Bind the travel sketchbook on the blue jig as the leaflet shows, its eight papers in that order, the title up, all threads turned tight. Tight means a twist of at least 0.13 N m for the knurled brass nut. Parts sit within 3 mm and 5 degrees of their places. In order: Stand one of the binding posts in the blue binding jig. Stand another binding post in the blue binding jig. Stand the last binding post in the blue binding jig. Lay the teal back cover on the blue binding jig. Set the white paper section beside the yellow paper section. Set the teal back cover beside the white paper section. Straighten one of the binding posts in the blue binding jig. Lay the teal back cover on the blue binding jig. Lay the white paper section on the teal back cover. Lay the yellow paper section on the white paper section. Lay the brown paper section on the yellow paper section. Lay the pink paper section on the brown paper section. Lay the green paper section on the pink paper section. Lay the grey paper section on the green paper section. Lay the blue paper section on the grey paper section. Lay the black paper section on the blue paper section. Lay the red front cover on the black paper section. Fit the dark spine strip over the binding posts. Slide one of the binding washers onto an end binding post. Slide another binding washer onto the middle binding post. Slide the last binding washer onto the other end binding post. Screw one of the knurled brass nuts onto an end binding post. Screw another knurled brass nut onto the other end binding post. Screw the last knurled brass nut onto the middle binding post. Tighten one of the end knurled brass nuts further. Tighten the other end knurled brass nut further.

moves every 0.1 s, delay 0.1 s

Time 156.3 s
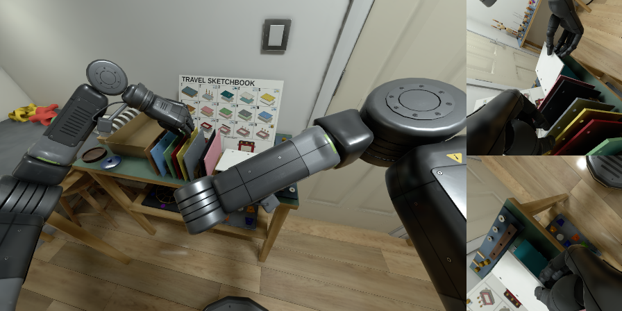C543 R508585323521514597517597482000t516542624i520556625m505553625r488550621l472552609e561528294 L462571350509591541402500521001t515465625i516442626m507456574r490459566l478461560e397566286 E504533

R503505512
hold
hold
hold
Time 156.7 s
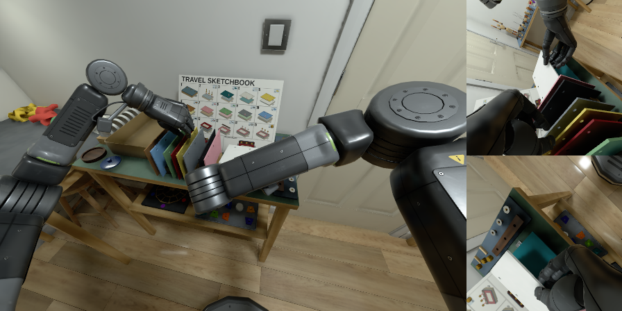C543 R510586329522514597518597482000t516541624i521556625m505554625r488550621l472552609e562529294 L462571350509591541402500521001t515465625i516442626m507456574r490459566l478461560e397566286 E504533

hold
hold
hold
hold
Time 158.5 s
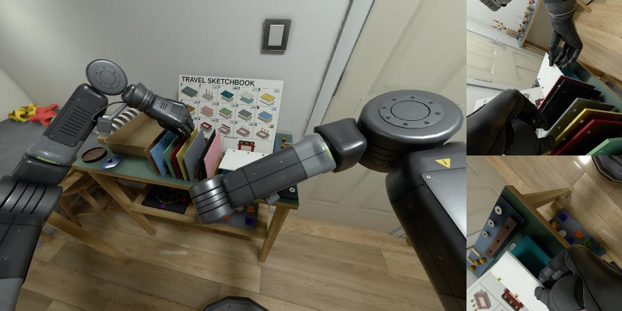C543 R509591328519512597516597484000t516541624i521556625m505554625r488550621l472552609e562532295 L462571350509591541402500521001t515465625i516442626m507456574r490459566l478461560e397566286 E504533

R501515499 L500524501
R500513500499500501500 L501520501
R501508499499500500500 L501512499
hold
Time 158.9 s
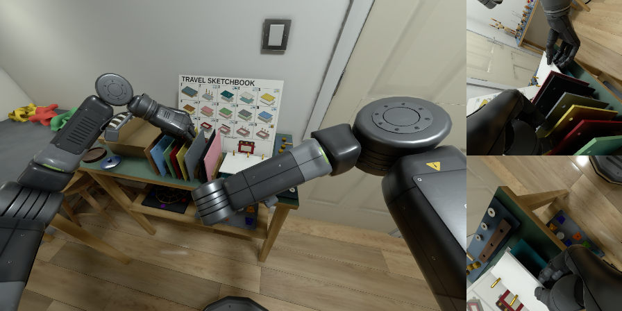C543 R509596328519515597515597482000t516541624i521556625m505553625r487550621l472552609e562535296 L462579351509591541402500521001t515465625i516442626m507456574r490459566l478461560e396570285 E504533

hold
Rt499513495i500491496m500498499r501498499 Lt499496500i500502500
Rt499504499i500497499m500499500r500499500 Lt500494499i501504500
Rt500499500i500501500m500501500r500501500l500501500 L501499499t500494499i501504500
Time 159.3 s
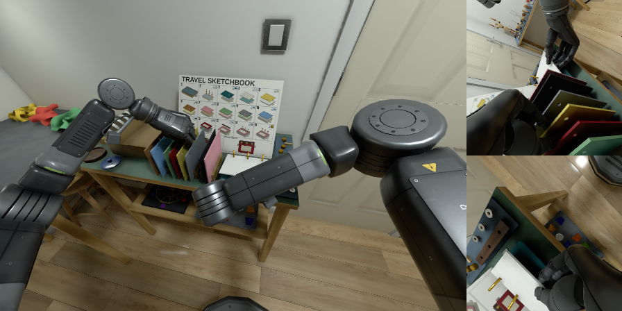C543 R509597328519515597516597481000t516541624i521556625m505553625r487550621l472552609e562536296 L462580351509591541402500521000t515465625i516444625m507456574r490459566l478461560e396570284 E504533

Rt500499500i500501500r500501500l500502500 Lt500494500i500505500
Rt500499500i500502500m500502500r500502500l500503500 Lt500495498i500505498
Rt500498500i500502500m500503500r500503500l500503500 Lt501490496i502510495m500500497r500500497l501499498
Rt500496500i500504500m500504500r500505500l500504500 Lt502486494i503514494
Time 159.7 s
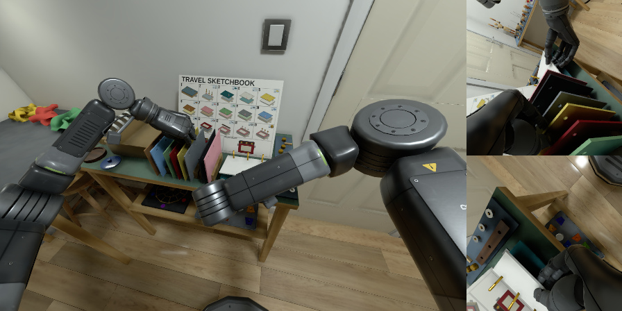C543 R509597328519515597516597481003t516539624i521558626m504555625r487551621l472553609e562536296 L462580351509591541402500521000t515461625i516446626m507456574r490459566l478461560e396570284 E504533

Lm500500497r500500497l501499497
Rm500502500 Lm500500497r500500497
Lm500500497l500500498
R500499498m500501500 L501496499m500500497r500500497l500500498
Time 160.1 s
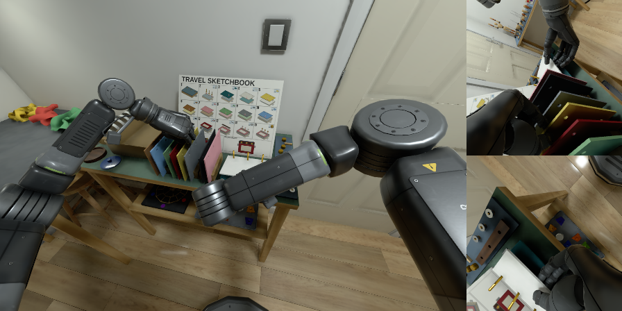C543 R509597328519515597516597482010t516535624i521562626m504558625r487556621l472557609e562536296 L462580351509591541402500521000t516460624i518446625m507456570r490459562l479460556e396570284 E504533

R499497490 L502484499
R497494481 L502469499m500500497r500499497l500499498
R495486472501499501500 L502454498
R494480470502498501500 L501446498m500500497r500499497l500499498
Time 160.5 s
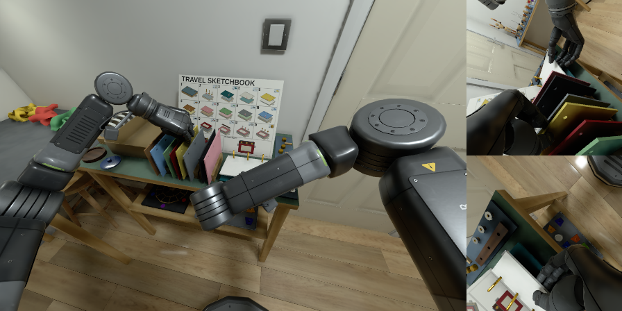C543 R509596325519516597516597481011t516535624i521562626m504559625r487556621l472557609e561536296 L462575351509591541402500521000t516460624i518447625m507456567r490459559l479460554e397568285 E504533

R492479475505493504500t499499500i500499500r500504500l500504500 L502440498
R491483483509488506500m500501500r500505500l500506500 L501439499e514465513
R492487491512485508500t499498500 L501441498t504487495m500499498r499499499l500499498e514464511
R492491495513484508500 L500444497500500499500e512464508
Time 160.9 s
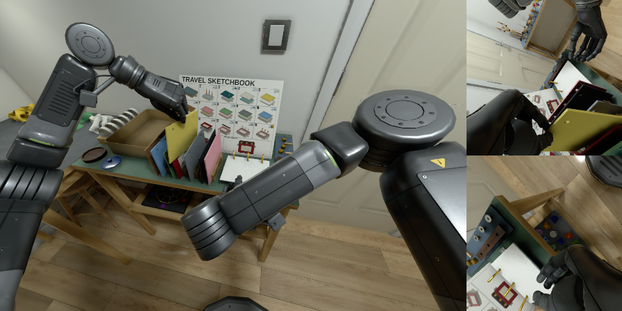C543 R505590316510510599513599488011t516534624i521561626m504560625r487559621l472561609e560532295 L462554351509591541402500521000t514459624i518447625m507456564r490458557l478459552e401557291 E504533

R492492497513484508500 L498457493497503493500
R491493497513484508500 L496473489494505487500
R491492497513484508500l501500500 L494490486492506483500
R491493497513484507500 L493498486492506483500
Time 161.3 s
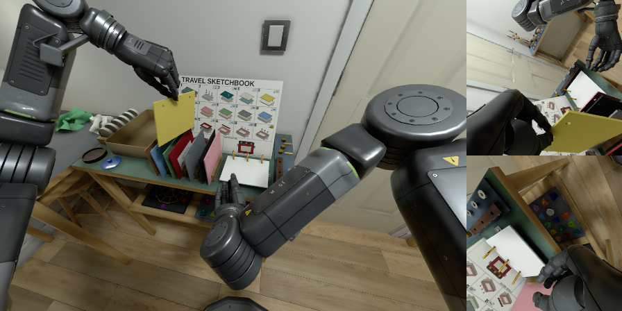C543 R501586315489493599502600507013t515533624i521561626m504560625r487561621l472563609e563530295 L461538349518591537403509524000t514459624i518447625m507455562r490458556l478458551e404548293 E504533

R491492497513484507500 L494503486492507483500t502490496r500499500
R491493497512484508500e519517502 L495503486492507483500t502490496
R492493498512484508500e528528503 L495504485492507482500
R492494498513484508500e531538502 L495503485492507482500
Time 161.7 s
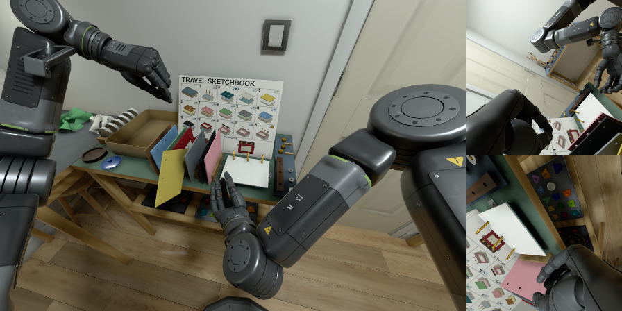C543 R496583314471475592489597523013t515533624i521561626m504560625r487561621l473563609e567532295 L460538343541588525410533529000t514457623i518449625m507455562r490457556l478458551e401556291 E504533

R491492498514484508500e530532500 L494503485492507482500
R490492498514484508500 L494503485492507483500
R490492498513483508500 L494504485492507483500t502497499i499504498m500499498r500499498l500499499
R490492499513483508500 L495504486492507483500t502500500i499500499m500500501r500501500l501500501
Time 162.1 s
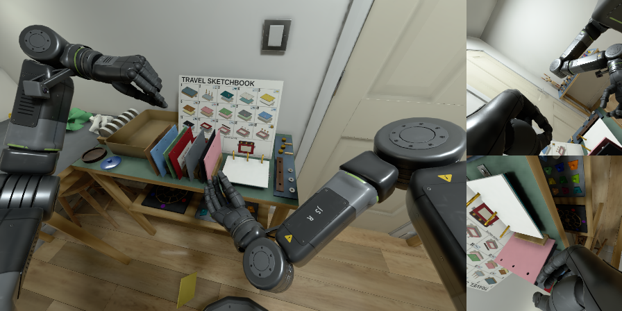C543 R492580313456457579473590534013t515533624i521561626m504560625r487561621l473563609e578544295 L458539337562577512424556532000t514457623i518449625m507455562r490457556l478458551e398565288 E504533

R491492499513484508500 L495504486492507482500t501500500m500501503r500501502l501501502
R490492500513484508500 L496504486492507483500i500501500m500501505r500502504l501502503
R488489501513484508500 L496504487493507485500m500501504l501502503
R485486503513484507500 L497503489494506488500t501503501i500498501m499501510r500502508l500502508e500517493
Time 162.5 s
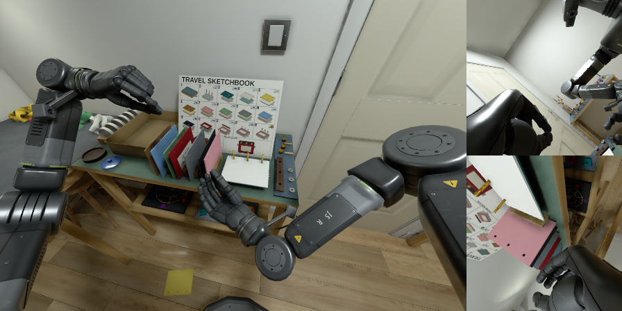C543 R488577313447440560456580541013t515533624i521561626m504560625r487561621l473563609e583546293 L456540332579562499442575532000t514459623i517447625m507456565r490458558l478459552e397575284 E504533

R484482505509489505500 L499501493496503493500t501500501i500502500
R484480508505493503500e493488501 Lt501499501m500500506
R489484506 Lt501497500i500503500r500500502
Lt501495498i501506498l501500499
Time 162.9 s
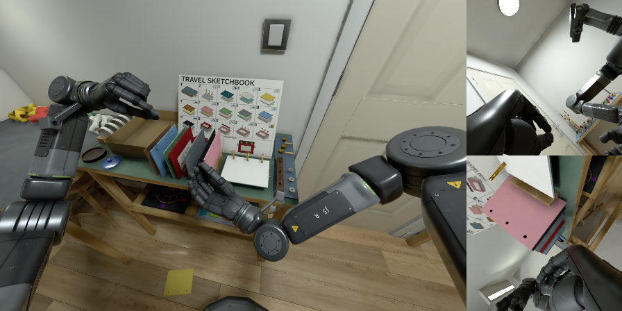C543 R481570314444430544444571542013t515533624i521561626m504560625r487561621l473563609e584545293 L455541329585552491452583529000t514460624i517447626m506457574r490460565l478461560e397580282 E504533

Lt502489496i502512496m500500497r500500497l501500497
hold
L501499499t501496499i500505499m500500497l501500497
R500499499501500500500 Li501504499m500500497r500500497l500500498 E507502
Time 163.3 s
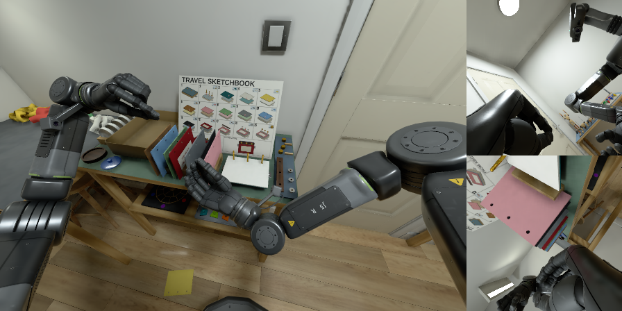C543 R480569315444430543443571542013t515533624i521561626m504560625r487561621l473563609e583544293 L455541329585552491452583529000t515459624i517449626m506457572r490460563l479461557e397580282 E504533

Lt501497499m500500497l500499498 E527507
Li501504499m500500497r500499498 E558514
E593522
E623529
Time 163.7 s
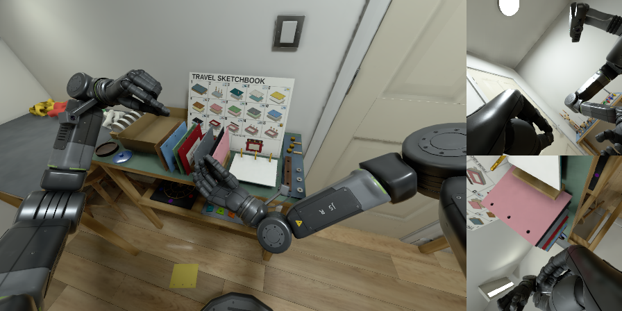C544 R488569317447429547447571547013t515533624i521561626m504560625r487561621l473563609e588544287 L464541333584552484455583533000t515460624i518449626m506457569r490460561l479460555e403579291 E509534

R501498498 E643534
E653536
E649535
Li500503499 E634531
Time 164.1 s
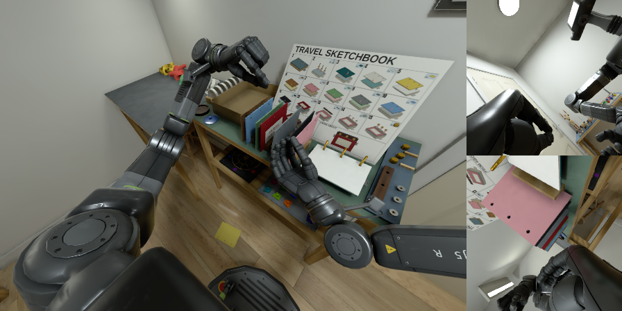C549 R537567313479429567479571567013t515533624i521561626m504560625r487561621l473563609e608542236 L525539339564552444478583552000t515460624i517449626m506457568r490459560l479460555e451578335 E540541

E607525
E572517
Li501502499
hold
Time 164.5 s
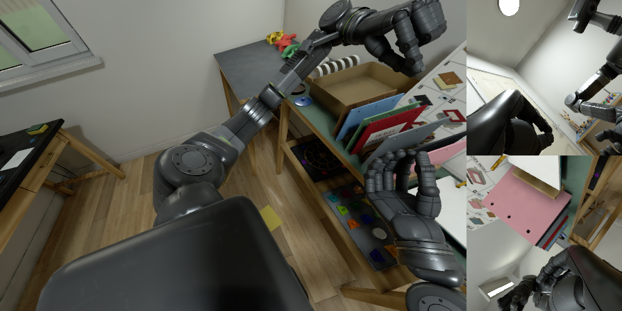C551 R575566287514429569514571569013t515533624i521561626m504560625r487561621l473563609e600541185 L577538316529552420506583556000t515460624i517449625m506457568r490459560l479460555e509577348 E568548

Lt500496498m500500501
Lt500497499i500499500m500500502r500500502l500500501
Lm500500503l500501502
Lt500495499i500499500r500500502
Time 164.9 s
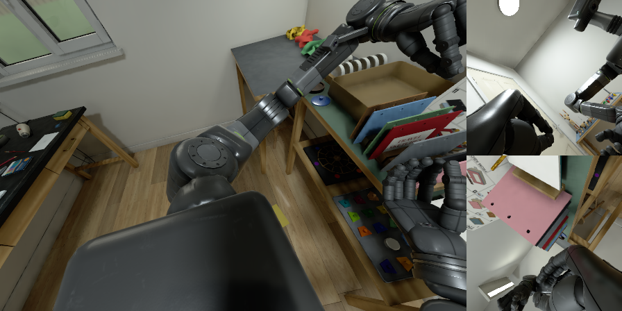C551 R578566283518429568518571568013t515533624i521561626m504560625r487561621l473563609e597541180 L582538311525552418509583556000t514461624i518450625m506457569r490459561l479460555e516577347 E572549

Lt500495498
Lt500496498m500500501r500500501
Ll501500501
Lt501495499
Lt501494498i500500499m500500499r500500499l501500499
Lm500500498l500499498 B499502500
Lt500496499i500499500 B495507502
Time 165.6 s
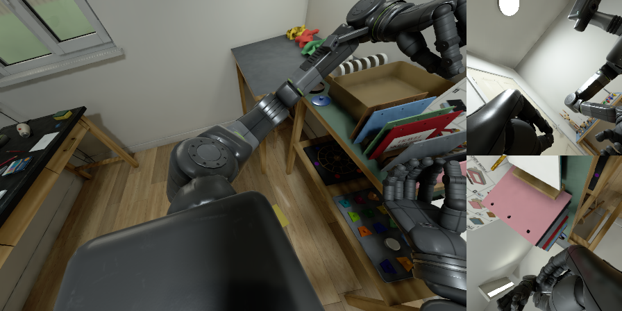C551 R578566283518429568518571568013t515533624i521561626m504560625r487561621l473563609e597541180 L582538311524552418509583556000t514461624i518450625m506457571r490459563l479461557e516577347 E572549

Lt500495499i500500499 B489515503
Lr500499499 B483524505
Lt500496498i500499500 B477533507
Li500498500r499500500 B472540509
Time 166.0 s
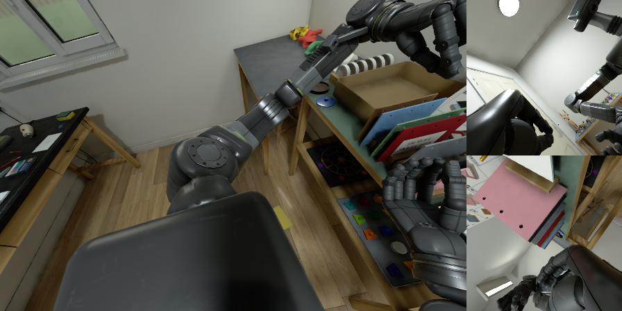C551 R578566283518429568518571569013t515533624i521561626m504560625r487561621l473563609e596541181 L581538311524553418509582556000t514461624i518451625m506457569r490459562l479460556e515577348 E572549

Lm500500501r500500501l500501501 B467546510
Lt501495499i501500500 B464551511
Lt501495499m500500499r500500499l501500500 B461555513
R499499500 Li500499500 B460558513
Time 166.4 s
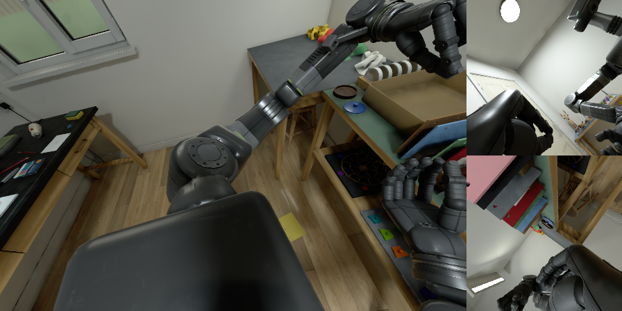C551 R578566283518429568518571569013t515533624i521561626m504560625r487561621l473563609e597541180 L581538311524552418509583556000t514461624i518451625m506457570r490459562l478461556e515577348 E572549

Ll500499499 B458559513
B458559513
Lt500496498 B459557513
B462554512
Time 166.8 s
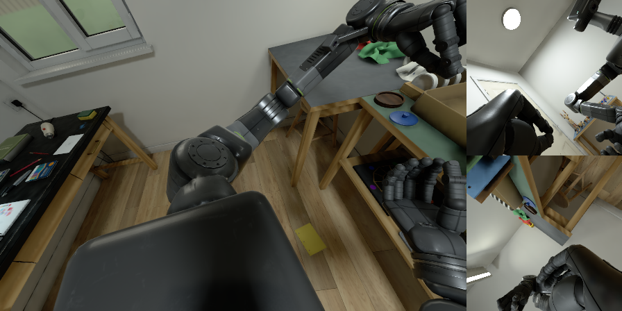C551 R578566283517429569518571568013t515533624i521561626m504560625r487561621l473563609e597541180 L582538311525552418509583555000t514461624i518451625m506457569r490459561l478460555e516577347 E572549

B465549511
B468545510
B473538508
B479530507
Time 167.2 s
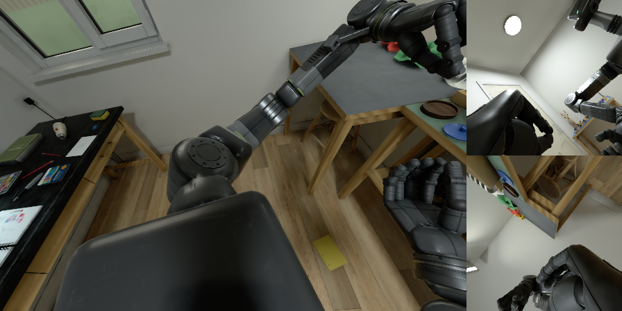C552 R579566283518429568518571568013t515533624i521561626m504560625r487561621l473563609e598541179 L582538311525552418509583556000t514461623i518451625m506457569r490459561l478460555e517577347 E572549

B485522505
B491514503
hold
hold
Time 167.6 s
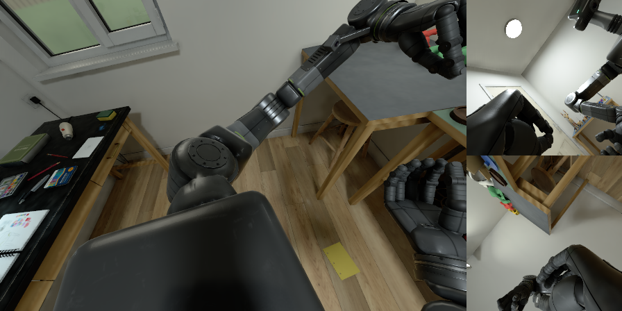C552 R579566283518429568518571568013t515533624i521561626m504560625r487561621l473563609e598541179 L582538311525552418509583556000t514461623i518451625m506457569r490459561l478460555e518577347 E572549

hold
hold
hold
Li500498500
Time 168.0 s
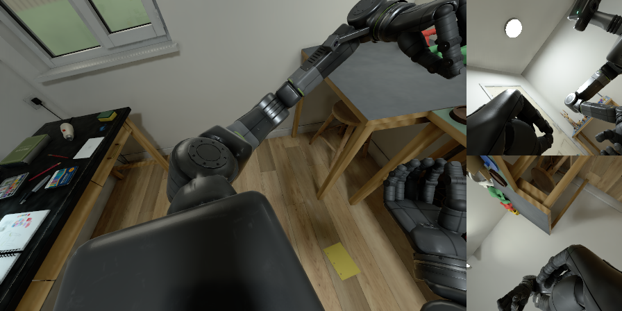C551 R578566283518429568518571569013t515533624i521561626m504560625r487561621l473563609e597541180 L582538311524552418509583556000t514461623i518451625m506457569r490459561l478460555e516577348 E572549

hold
Lt500496499
hold
hold
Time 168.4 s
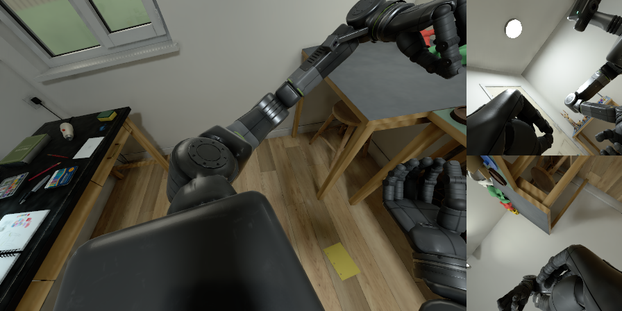C551 R578566283518429568518571568013t515533624i521561626m504560625r487561621l473563609e597541180 L582538311524552418509583556000t514461623i518451625m506457569r490459561l478460555e516577347 E572549

hold
E496500
E480500
E452502
E418503
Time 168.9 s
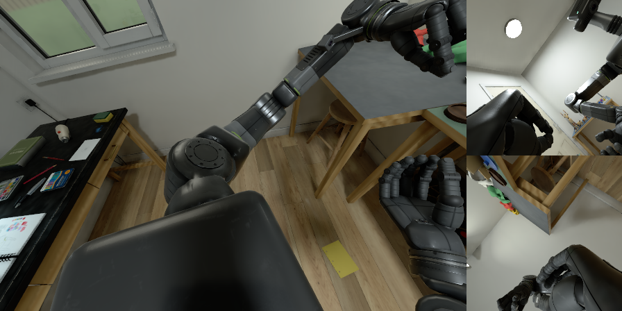C552 R576566286515429569515571569013t515533624i521561626m504560625r487561621l473563609e599541183 L579538314527552419507583556000t514461623i518451625m506457569r490459561l478460555e512577348 E570549

E385505
E361506
E347506
E345506
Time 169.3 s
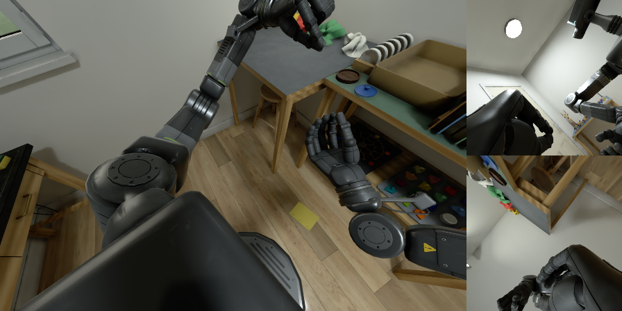C557 R542564314482429568483571569013t515533624i521561626m504560625r487561621l473563609e609539232 L532536340561552440481583553000t514461623i518451625m506457569r490459561l478460555e457575340 E543550

E354506
E374505
E403504
Lt500497498 E439502
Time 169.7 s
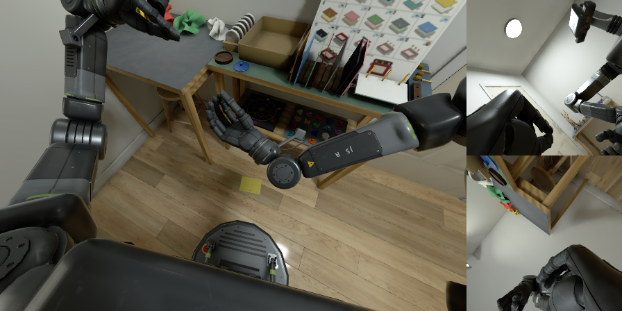C562 R488562322447429547447571547013t515533624i521561626m504560625r487561621l473563609e589537291 L465535338584552484455583533000t514461623i518451625m506457569r490459561l478460555e403573296 E509551

hold
hold
hold
Lt501496499
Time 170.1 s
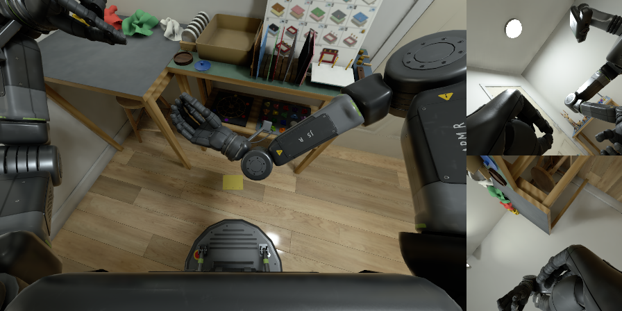C562 R474562319441429539441571539013t515533624i521561626m504560625r487561621l473563609e578537304 L449534331585552497450583526000t513462623i518451625m506457569r490459561l478460555e394573281 E500552

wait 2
R502501504495501503500 L503504501496499502500
R502504508490503505500 L505510502492499503500
R503507512486504507500 L506515504488498504500
R503508513485504508500 L506516504487498505500
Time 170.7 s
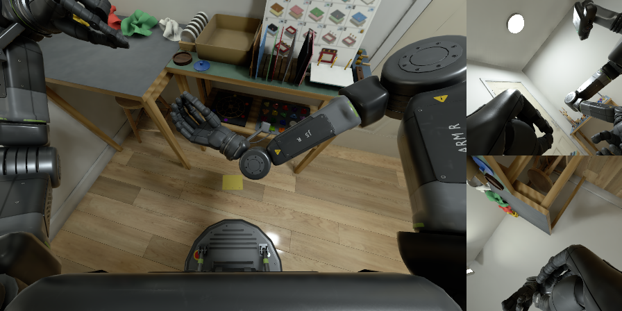C562 R474563321444430545439571534013t515533624i521561626m504560625r487561621l473563609e578539304 L449537332584554495448583520000t514462623i518451625m506457569r490459561l478460555e393573280 E500552

R504509514484504509500 L507517504486497506500
R505509514483505509500e501513500 L507517504486497506500
R506511515482506510500e500513500 L508519504484497505500
R506513515481506511500e500514500 L507521504484497505500
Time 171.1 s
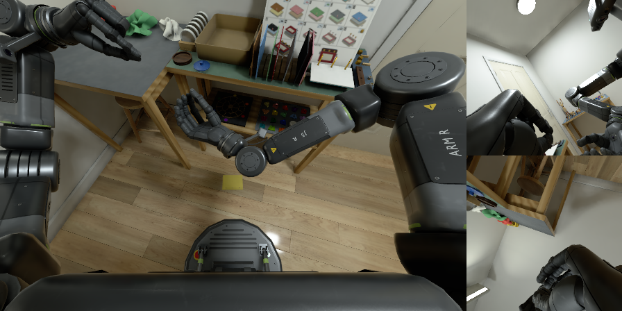C562 R476567327455436563432570523013t515533624i521561626m504560625r487561621l473563609e579544304 L451544333580558487442581503000t514462623i518451625m506457569r490459561l478460555e393574279 E500552

R506515515480506512500 L508522504483496506500
R507516515480507513500 L508523504483496506500
R508517515479508513500 L509523503482496506500i500498500
R509519515478508514500 L509525503481496506500e497501495
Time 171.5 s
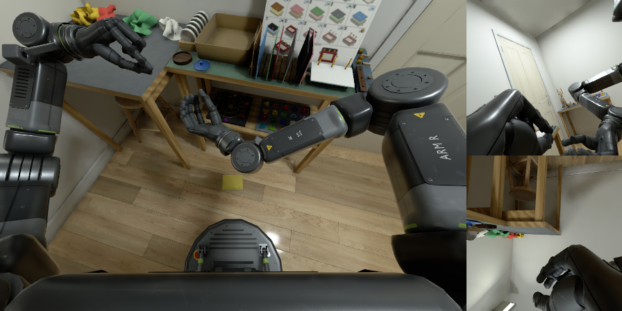C562 R479574334471449581423563512013t515533624i521561626m504560625r487561621l473563609e580550304 L454553335577559477437575482000t514462623i518451625m506457569r490459561l478460555e392576277 E500552

R509521514477508515500 L509525503480495507500
R510523513476509516500 L509527503480495507500i500498500
R511526512475510517500e503521496 L509529503479495507500i500498500
R512527511475510517500e503520495 L509530503479494507500i500498500
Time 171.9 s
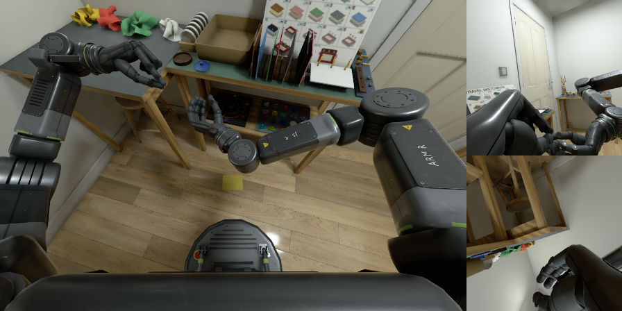C562 R483584341489473596413549504013t515533624i521561626m504560625r487561621l473563609e581559303 L457564336574558466432562460000t514462623i518451625m506457569r490459561l478460555e390577275 E500552

R512529510475511518500e503521494 L509529502479493507500i500498500
R512529508475512519500e504522493 L510529501479493507500i500498500
R512531506474513519500 L510531500478493507500i500498500
R513532504474514519500 L510533500477493506500i500498500
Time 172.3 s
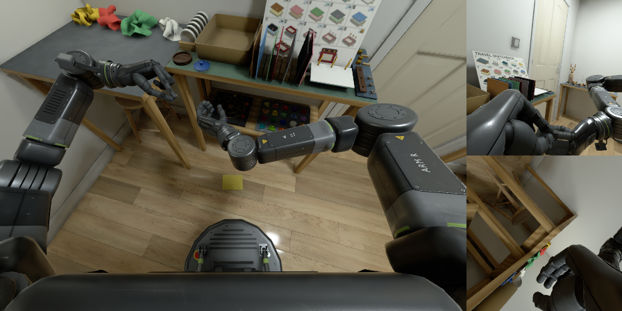C562 R487596345507506600404528505013t515533624i521561626m504560625r487561621l473563609e583566300 L460575337572554456432541439000t514462623i519451625m506457569r490459561l478460555e390579273 E500552

R513534502473515520500 L510533499478492506500i500498500
R513534500473516521500 L510533499478492507500i500498500
R513535498473517521500 L509534498478492507500i500498500
R513534496474517520500e505520488 L509534498478492507500i500498500e499501497
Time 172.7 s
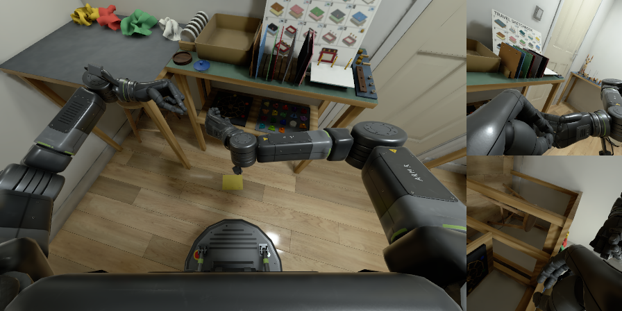C562 R493611345519544588402506519013t515533624i521561626m504560625r487561621l473563609e584576296 L463588336573545448437515424000t514461623i519451625m506457569r490459561l478460555e389581271 E500552

R513535494474518520500e505520488 L509535497478491507500i500498500
R512534493474519521500e505520487 L509535496478490507500i500498500
R512534490473521521500e504522485 L509536495478490507500
R512533489473522521500e505521484 L509535494479490507500
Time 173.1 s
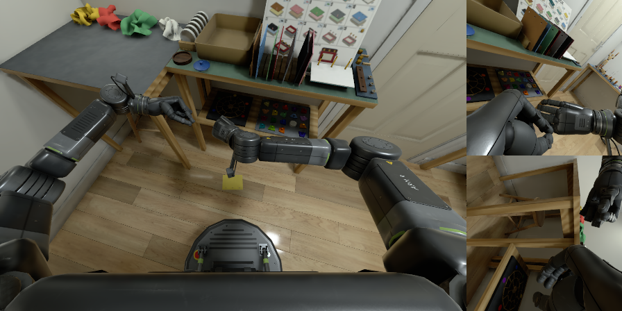C562 R497626342521576561410491542013t515533624i521561626m504560625r487561621l473563609e586584291 L467601335576536445446486417000t514461623i519451625m506457569r490459561l478460555e389582269 E500552

R512532487473523520500 L509535493479490507500
R511532487474523520500 L508535493479489506500
R511529486475523519500 L508535492480489506500
R511529485475524519500 L508535491480489506500
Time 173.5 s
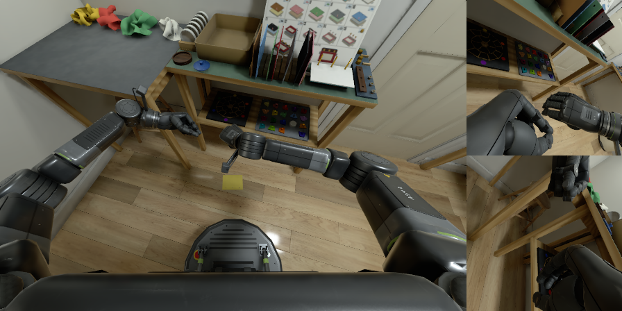C562 R501639336511596525430490571013t515533624i521561626m504560625r487561621l473563609e588592285 L470615334581526447460459418000t514461623i519451625m506457569r490459561l478460555e389583268 E500552

R511527484475525518500 L508535491481489507500
R511526484475526517500 L507535490481489507500
R511524484475526517500e506513482 L506534489482489507500
R511522484476525516500 L506532489483489506500
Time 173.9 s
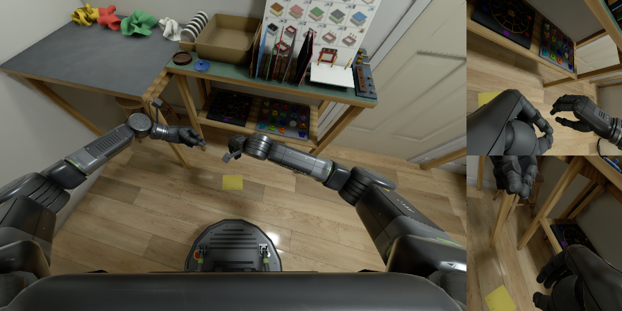C562 R504650329490599491459504591013t515533624i521561626m504560625r487561621l473563609e590599277 L472628330586520453475436427000t514461623i519451625m506457569r490459561l478460555e389585267 E500552

R511521484476525515500 L506531489484489506500e501501499
R510520484477525514500 L505531488484489506500e501501500
R511519485477526513500 L504530487485489506500e500501499
R512518486478526513500 L504529487485489506500
